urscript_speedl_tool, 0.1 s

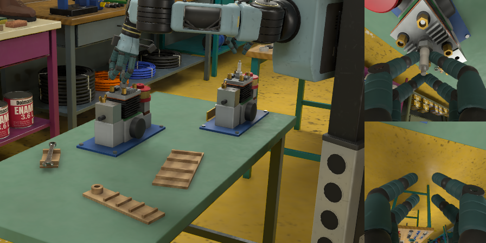R 233 428 2149, 7 95 29, -97 0 23, 19, tips 19 -18 131, 19 17 131, -19 17 131, -19 -17 131. L -182 446 1728, -27 96 -7, 35 3 -94, 10, tips 19 12 131, 19 -14 130, -19 -7 128, -19 6 128. Base. Camera 648, 1 32 95, 100 -3 0

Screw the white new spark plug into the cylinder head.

speedl(in_tool([0.000, 0.000, 0.000, 0.00, 0.00, 0.00]), a=5) # right
rq_move(213) # right
set_thumb([0.000, 0.000, 0.000]) # right
set_index([0.000, 0.000, 0.000]) # right
set_middle([0.000, 0.000, 0.000]) # right
set_ring([0.000, 0.000, 0.000]) # right
speedl(in_tool([-0.001, 0.030, -0.003, -0.60, 0.04, -2.05]), a=5) # left
rq_move(220) # left
set_thumb([0.000, 0.024, 0.002]) # left
set_index([0.000, -0.027, 0.003]) # left
set_middle([0.000, -0.022, 0.001]) # left
set_ring([0.000, 0.027, 0.002]) # left
set_base([0.000, 0.000, 0.00])
